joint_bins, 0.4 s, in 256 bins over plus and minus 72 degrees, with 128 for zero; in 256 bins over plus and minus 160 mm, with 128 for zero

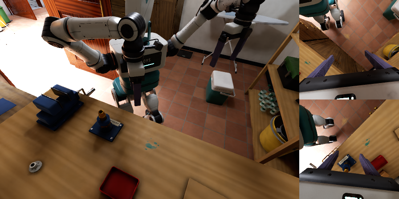R joints 152 30 -123 85 -40 100 -32, 410 -187 206, 0 0 -100, 97 -25 0, 85. L joints 157 26 -137 66 -36 109 -156, 435 262 266, 0 0 -100, 0 100 0, 128. Torso joints 212. Base. Camera 784 -338 606, -59 35 -73, 47 88 4

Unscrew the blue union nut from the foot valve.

130 139 128 134 122 131 202 170 128 128 128 128 128 128 128 255 128 128 128 128
